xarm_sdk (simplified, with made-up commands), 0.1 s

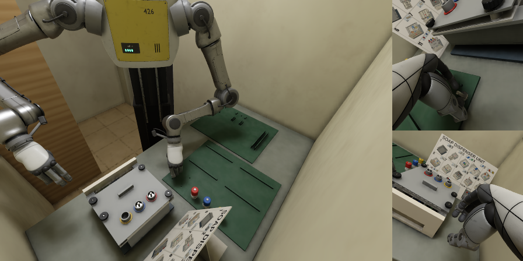R 493 -300 185, 5 21 -98, 78 60 17, 33, tips 15 26 134, 25 76 135, 6 75 135, -11 43 71. L 418 82 27, -1 1 -100, -100 0 1, 10, tips 17 -32 122, 18 -69 124, 7 -47 80, -11 -43 71. Base. Camera 924 49 752, -72 18 -67, 19 98 6
right.set_servo_cartesian([493.4, -300.3, 185.4, 169.9, -7.8, 129.0])
right.set_gripper_position(274)
right.move_thumb(14.5, 25.9, 134.2)
right.move_index(25.4, 75.8, 135.2)
right.move_middle(6.2, 75.4, 135.4)
right.move_ring(-10.9, 43.3, 71.3)
left.set_servo_cartesian([418.2, 82.0, 27.0, 179.5, 0.5, -89.8])
left.set_gripper_position(78)
left.move_thumb(16.7, -32.2, 121.9)
left.move_index(18.0, -69.0, 123.6)
left.move_middle(7.2, -46.9, 80.3)
left.move_ring(-11.0, -43.5, 71.2)
base.move(0.0, 0.0, 0.0)

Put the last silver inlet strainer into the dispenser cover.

right.set_servo_cartesian([493.5, -300.3, 185.3, 170.0, -7.8, 129.0])
right.move_thumb(14.1, 26.0, 134.1)
right.move_index(25.4, 75.7, 135.2)
right.move_ring(-10.7, 43.9, 71.3)
left.set_servo_cartesian([418.1, 82.0, 27.0, 179.6, 0.4, -89.8])
left.set_gripper_position(40)
left.move_thumb(17.2, -35.7, 121.9)
left.move_index(18.5, -65.0, 123.6)
left.move_middle(7.1, -47.0, 80.5)
left.move_ring(-10.9, -43.4, 70.6)
base.move(0.1, 0.0, 0.0)
